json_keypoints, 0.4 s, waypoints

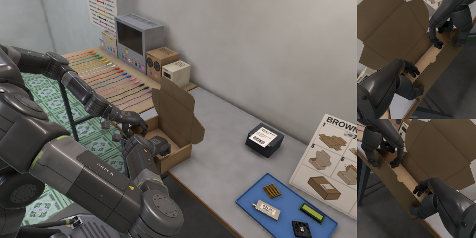R 404 -173 856, 19 6 -98, 93 30 20, 37, tips 15 21 124, 24 72 125, 6 73 125, -10 40 66, -21 39 59. L 417 -21 855, 19 -9 -98, -88 43 -21, 36, tips 16 -21 124, 23 -72 125, 6 -72 126, -10 -40 66, -21 -39 60. Base. Camera -13 -678 1555, 57 55 -61, 72 -69 6
{"right": {"points": [380.7, -180.5, 973.3, 377.5, -181.3, 850.1, 430.3, -164.6, 861.6], "thumb": [15.2, 20.8, 124.0], "index": [23.7, 72.2, 125.1], "middle": [5.9, 72.7, 124.8], "ring": [-10.1, 40.1, 65.8], "little": [-21.3, 39.4, 59.4]}, "left": {"points": [394.3, -9.7, 972.0, 391.9, -8.6, 848.8, 441.2, -33.0, 860.4], "thumb": [15.5, -21.0, 124.2], "index": [23.3, -72.1, 125.1], "middle": [6.1, -72.5, 125.5], "ring": [-9.6, -40.3, 66.0], "little": [-21.3, -38.8, 59.7]}, "base": [0.0, 0.0, 0.000]}

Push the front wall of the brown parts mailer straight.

{"right": {"points": [426.5, -185.9, 973.8, 424.0, -186.4, 850.6, 475.3, -167.0, 862.3], "thumb": [15.2, 21.2, 123.9], "ring": [-10.0, 40.2, 65.1], "little": [-21.0, 39.4, 59.4]}, "left": {"points": [431.1, -15.0, 972.5, 428.7, -14.1, 849.3, 479.0, -35.6, 860.8], "thumb": [15.5, -21.2, 124.2], "index": [23.3, -72.3, 125.1], "middle": [6.0, -72.7, 125.6], "ring": [-9.6, -40.5, 65.5], "little": [-20.8, -38.9, 59.0]}, "base": [0.0, -0.1, 0.000]}
